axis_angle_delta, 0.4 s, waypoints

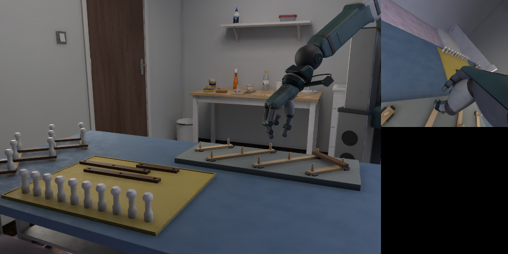R -102 -646 907, 4 -2 -100, -32 -95 0, 17, tips 15 25 124, 15 69 126, 7 44 74. Base. Camera 388 -1433 1127, -72 66 -22, 68 73 -1

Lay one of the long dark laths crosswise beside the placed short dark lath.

position: 0.0 0.0 0.0; rotation: -0.38 0.67 -0.64 0.1; thumb: 0.0 0.0 0.0; index: 0.0 0.0 0.0; middle: 0.0 0.0 0.0
base: -1.1 0.0 0.4
